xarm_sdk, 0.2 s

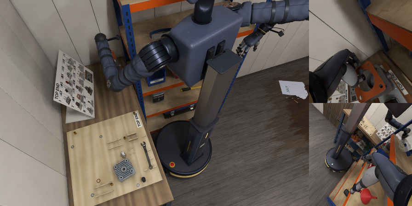R 17 -466 242, 0 0 -100, 13 99 0, 96, tips 15 -12 123, 21 106 124, 4 106 125, -13 107 122, -28 104 102. L 638 234 200, 2 0 -100, -95 31 -2, 4, tips 18 -33 107, 18 -58 107, 6 -45 62, -10 -43 56, -22 -42 51. Base. Camera -428 561 1135, 46 -30 -83, -59 -81 -4
right.set_servo_cartesian([17.2, -466.2, 241.6, 179.8, -0.1, 172.4])
right.set_gripper_position(850)
right.move_thumb(15.0, -12.0, 123.1)
right.move_index(21.1, 105.7, 124.2)
right.move_middle(4.0, 106.2, 125.3)
right.move_ring(-12.5, 106.7, 121.6)
right.move_little(-28.1, 104.4, 102.2)
left.set_servo_cartesian([638.4, 234.1, 200.2, -179.1, 0.4, -107.8])
left.set_gripper_position(31)
left.move_thumb(17.7, -33.3, 106.5)
left.move_index(18.3, -58.5, 107.5)
left.move_middle(6.3, -45.1, 62.3)
left.move_ring(-9.9, -43.5, 55.6)
left.move_little(-21.9, -41.8, 50.9)
base.move(0.0, 0.0, 0.0)

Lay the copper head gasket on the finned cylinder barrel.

right.set_servo_cartesian([17.0, -466.0, 241.7, 179.8, -0.1, 172.4])
right.move_thumb(14.9, -11.9, 123.1)
right.move_index(21.1, 105.6, 124.3)
right.move_middle(3.9, 106.2, 125.3)
right.move_ring(-12.6, 106.7, 121.6)
left.set_servo_cartesian([637.4, 233.8, 195.2, -182.6, -1.7, -109.8])
left.set_gripper_position(1)
left.move_thumb(17.7, -40.6, 101.6)
left.move_index(19.3, -51.0, 103.3)
left.move_middle(6.3, -44.3, 62.9)
left.move_ring(-10.0, -42.9, 55.8)
left.move_little(-21.5, -41.8, 50.9)
base.move(0.0, 0.1, 0.0)
